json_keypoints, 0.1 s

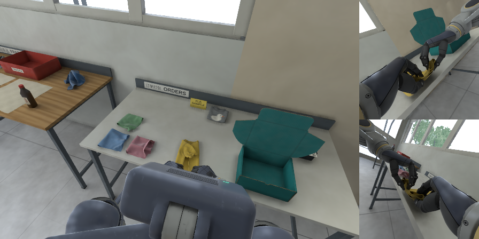R 474 -36 61, 28 54 -79, 62 53 58, 3, tips 15 40 123, 21 58 125, 4 57 125, -13 53 122, -28 55 109. L 473 30 61, 28 -54 -79, -62 53 -58, 1, tips 16 -39 123, 21 -54 124, 4 -56 124, -12 -52 122, -28 -54 109. Base. Camera -62 0 923, 75 7 -66, 13 -99 4
{"right": {"points": [440.1, -100.3, 156.3, 467.0, -41.9, 54.3, 481.1, -29.9, 67.4], "thumb": [15.3, 39.9, 122.9], "index": [21.0, 57.7, 124.6], "middle": [3.7, 57.4, 124.8], "ring": [-12.5, 53.3, 121.8], "little": [-27.5, 55.3, 109.5]}, "left": {"points": [439.8, 95.3, 155.8, 466.5, 36.0, 54.3, 479.7, 24.6, 66.7], "thumb": [15.7, -38.7, 122.6], "index": [21.3, -54.3, 124.3], "middle": [3.6, -56.0, 124.4], "ring": [-12.2, -52.0, 121.5], "little": [-27.8, -53.9, 109.1]}, "base": [0.0, 0.0, 0.000]}

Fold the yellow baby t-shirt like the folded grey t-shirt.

{"right": {"points": [451.0, -98.0, 173.7, 475.1, -40.8, 70.5, 488.2, -30.3, 81.3], "thumb": [15.4, 43.8, 121.7], "index": [20.9, 55.2, 123.7], "middle": [3.9, 56.7, 124.7], "ring": [-12.5, 53.2, 121.8], "little": [-27.6, 55.3, 109.5]}, "left": {"points": [450.9, 94.1, 173.3, 474.2, 36.5, 70.2, 487.4, 26.0, 81.0], "thumb": [15.8, -41.3, 121.8], "index": [21.1, -52.0, 123.4], "middle": [3.7, -55.4, 124.2], "ring": [-12.2, -52.3, 121.5], "little": [-27.9, -54.3, 109.1]}}
